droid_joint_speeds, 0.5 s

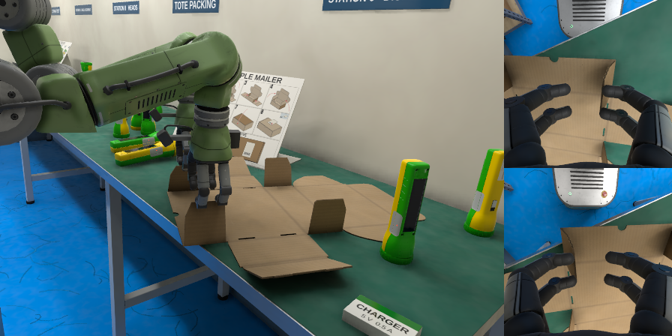R joints -16 -36 55 88 139 132 59, 363 -83 73, 0 13 -99, -1 99 13, 40, tips 18 -25 129, 18 31 131, -18 31 131, -18 -25 128. L joints -15 -22 31 105 131 144 51, 362 88 73, 0 -13 -99, -1 99 -13, 40, tips 18 25 129, 18 -31 130, -18 -31 130, -18 25 128. Torso joints 764. Base. Camera 222 -737 355, 31 90 -31, 95 -30 7

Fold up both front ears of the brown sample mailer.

[-0.06, 0.15, -0.32, -0.07, 0.23, -0.40, 0.27, 0.62, 0.000, -0.008, 0.002, 0.000, 0.000, 0.000, 0.000, 0.000, 0.000, 0.000, -0.003, -0.001, -0.06, 0.13, -0.33, -0.06, 0.35, -0.51, 0.38, 0.63, 0.000, 0.007, 0.003, 0.000, 0.000, 0.000, 0.000, 0.000, 0.000, 0.000, 0.001, -0.002, 0.001, 0.000, 0.000, 0.000]
